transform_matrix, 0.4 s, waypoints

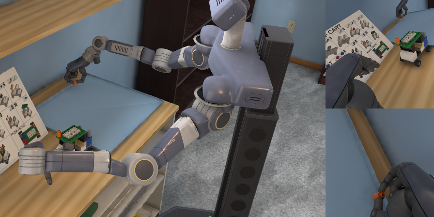R 656 -421 38, 2 0 -100, 96 28 2, 3, tips 18 33 106, 18 59 108, 6 44 63, -10 41 57, -22 41 52. L 583 336 171, -11 -33 -94, -50 83 -24, 96, tips 15 12 123, 21 -106 124, 4 -106 125, -13 -107 122, -28 -104 102. Base. Camera 258 1388 1098, -1 -85 -53, -99 -5 11
right matrix: -0.278 0.960 0.025 0.656 0.961 0.278 0.002 -0.421 -0.005 0.024 -1.000 0.038; gripper: 0.003; thumb: 0.018 0.033 0.106; index: 0.018 0.059 0.108; middle: 0.006 0.044 0.063; ring: -0.010 0.041 0.057; little: -0.022 0.041 0.052
left matrix: -0.861 -0.497 -0.110 0.583 -0.439 0.834 -0.334 0.336 0.258 -0.240 -0.936 0.171; gripper: 0.096; thumb: 0.015 0.012 0.123; index: 0.021 -0.106 0.124; middle: 0.004 -0.106 0.125; ring: -0.013 -0.107 0.122; little: -0.028 -0.104 0.102
base: 0.000 0.000 0.000

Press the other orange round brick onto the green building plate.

right matrix: -0.399 0.917 0.021 0.647 0.917 0.399 0.005 -0.332 -0.004 0.022 -1.000 0.059; gripper: 0.000; thumb: 0.018 0.037 0.104; index: 0.019 0.053 0.105; middle: 0.006 0.045 0.062; ring: -0.010 0.043 0.056; little: -0.021 0.041 0.052
left matrix: -0.859 -0.500 -0.109 0.583 -0.442 0.833 -0.332 0.336 0.257 -0.237 -0.937 0.170
